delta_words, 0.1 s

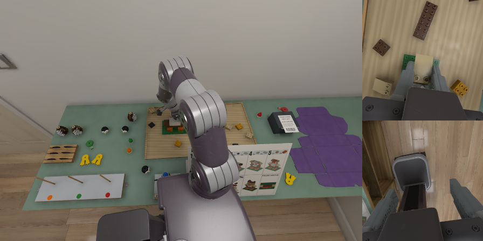R 388 629 -178, 0 100 0, 16 0 -99, 94. L 19 764 512, 40 91 3, 5 1 -100, 31. Base. Head 81 57. Camera 868, 0 84 55, 100 0 0

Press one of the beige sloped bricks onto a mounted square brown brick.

R right 0 L left 4 down 7 near 3 close 10 B500500500 E499500
